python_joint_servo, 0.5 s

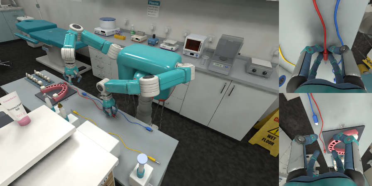R joints 111 96 -106 124 101 -89 103, 347 -421 143, -5 -20 -98, 53 -84 14, 55, tips 0 -35 123, 34 0 123, 0 34 123, -34 0 123. L joints 103 4 -92 78 100 -81 128, 367 -74 14, 2 18 -98, -80 -59 -13, 21, tips 0 18 123, 16 0 123, 0 -17 123, -17 0 123. Torso joints 409. Base. Camera 860 376 695, -71 -36 -61, -49 87 5
right.servo_j([1.939, 1.682, -1.843, 2.168, 1.758, -1.550, 1.799])
right.gripper.move(0.055)
right.move_thumb(0.000, -0.035, 0.123)
right.move_index(0.034, 0.000, 0.123)
right.move_middle(0.000, 0.034, 0.123)
right.move_ring(-0.034, 0.000, 0.123)
left.servo_j([1.799, 0.075, -1.602, 1.360, 1.747, -1.420, 2.238])
left.gripper.move(0.021)
left.move_thumb(0.000, 0.018, 0.123)
left.move_index(0.016, 0.000, 0.123)
left.move_middle(0.000, -0.017, 0.123)
left.move_ring(-0.017, 0.000, 0.123)
torso.move(0.409)
base.move(0.000, 0.000, 0.000)

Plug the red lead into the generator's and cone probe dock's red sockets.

right.servo_j([1.940, 1.680, -1.842, 2.165, 1.759, -1.551, 1.798])
right.move_thumb(0.000, -0.034, 0.123)
left.servo_j([1.793, 0.068, -1.612, 1.352, 1.741, -1.419, 2.237])
left.gripper.move(0.013)
left.move_thumb(0.000, 0.011, 0.123)
left.move_index(0.009, 0.000, 0.123)
left.move_middle(0.000, -0.014, 0.122)
left.move_ring(-0.014, 0.000, 0.123)
